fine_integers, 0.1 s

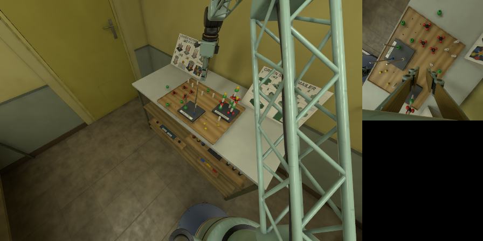R 849 433 232, -2 -1 -100, 99 10 -2, 26. Base. Camera 47 241 784, 54 25 -80, 42 -91 0
84950,43324,23164,-20967,-23228,339,2574,0,0,0

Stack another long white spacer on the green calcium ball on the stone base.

88358,43580,18264,-21068,-23323,17,2574,-11,6,3
